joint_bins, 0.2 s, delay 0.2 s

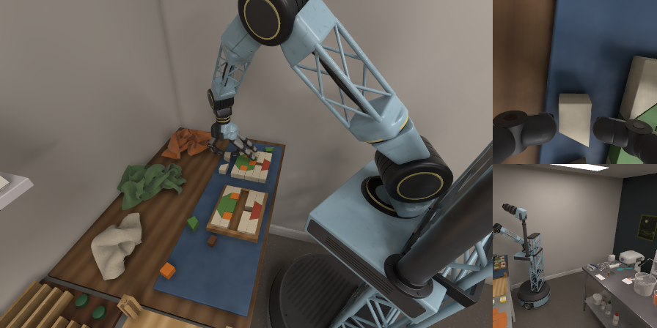R joints -39 45 -35 107 33 42 124, 675 121 36, -5 -5 -100, -75 -66 7, 31, tips 0 -28 158, 30 125 156, 0 26 160, -30 125 157. Torso joints 514. Camera 16 606 687, 56 -51 -65, -66 -75 3

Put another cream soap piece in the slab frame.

128 128 128 128 128 128 128 34 128 131 128 128 128 128 128 124 128 128 128 128 128
